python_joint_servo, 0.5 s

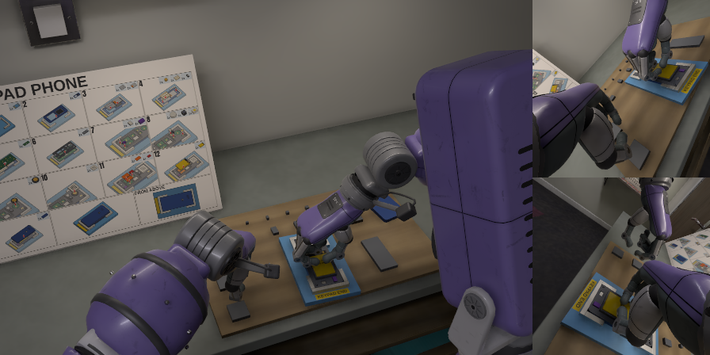R joints 137 34 -91 111 101 -54 -3, 466 37 27, 1 0 -100, 17 98 1, 0, tips 17 36 105, 19 57 107, 6 44 75, -10 41 66. L joints 144 73 -92 131 86 -64 28, 465 182 44, 0 0 -100, -83 55 0, 6, tips 17 -32 107, 18 -62 108, 6 -44 74, -10 -40 66. Torso joints 238. Base. Camera -103 397 761, 71 -32 -63, -41 -91 0
right.servo_j([2.387, 0.597, -1.580, 1.943, 1.755, -0.947, -0.059])
right.gripper.move(0.000)
right.move_thumb(0.017, 0.036, 0.105)
right.move_index(0.019, 0.057, 0.107)
right.move_middle(0.006, 0.044, 0.075)
right.move_ring(-0.010, 0.041, 0.066)
left.servo_j([2.510, 1.273, -1.608, 2.284, 1.502, -1.108, 0.487])
left.gripper.move(0.006)
left.move_thumb(0.017, -0.032, 0.107)
left.move_index(0.018, -0.062, 0.108)
left.move_middle(0.006, -0.044, 0.074)
left.move_ring(-0.010, -0.040, 0.066)
torso.move(0.238)
base.move(0.000, 0.000, 0.000)

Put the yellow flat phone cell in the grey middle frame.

right.servo_j([2.398, 0.595, -1.567, 1.939, 1.772, -0.969, -0.060])
right.gripper.move(0.003)
right.move_thumb(0.018, 0.034, 0.108)
right.move_index(0.018, 0.061, 0.110)
left.servo_j([2.511, 1.273, -1.607, 2.284, 1.503, -1.109, 0.487])
left.move_index(0.017, -0.062, 0.108)
